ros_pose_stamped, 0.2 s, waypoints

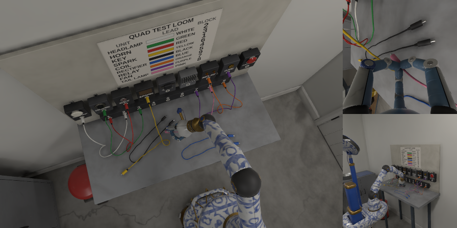R 610 169 50, 22 61 -76, -25 -72 -64, 2, tips 0 -8 130, 9 3 132, -9 3 132. Base. Camera 325 255 1225, 30 -10 -95, -31 -95 0
pose: {position: {x: 0.6097, y: 0.1688, z: 0.0500}, orientation: {x: -0.926, y: 0.158, z: -0.059, w: 0.338}}
gripper: {position: 0.0016}
thumb: {thumb_x: 0.0000, thumb_y: -0.0079, thumb_z: 0.1295}
index: {index_x: 0.0088, index_y: 0.0032, index_z: 0.1322}
middle: {middle_x: -0.0088, middle_y: 0.0028, middle_z: 0.1324}
base: {forward: 0.0000, left: 0.0000, turn_left: 0.000}

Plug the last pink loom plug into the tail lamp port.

pose: {position: {x: 0.6096, y: 0.1683, z: 0.0508}, orientation: {x: -0.926, y: 0.158, z: -0.059, w: 0.338}}
gripper: {position: 0.0000}
thumb: {thumb_x: 0.0000, thumb_y: -0.0034, thumb_z: 0.1275}
index: {index_x: -0.0027, index_y: -0.0018, index_z: 0.1237}
middle: {middle_x: 0.0027, middle_y: -0.0017, middle_z: 0.1239}
